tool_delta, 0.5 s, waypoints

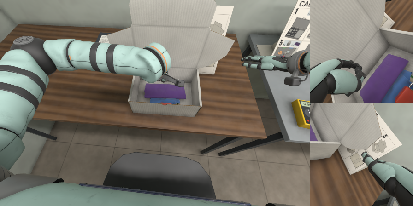R 355 380 304, 0 100 0, -29 0 96, 25, tips 52 84 63, 22 118 84, 4 126 89. L 17 416 305, -2 99 -10, -20 -10 -97, 0, tips 28 -66 79, 25 -92 102, 5 -33 54. Base. Head 6 54. Camera 568, -1 88 47, 100 1 0

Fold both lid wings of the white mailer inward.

R500500500500500500475t476482517i502475518m501406469 L500500500t500500500i500500500m500500501 B500500500
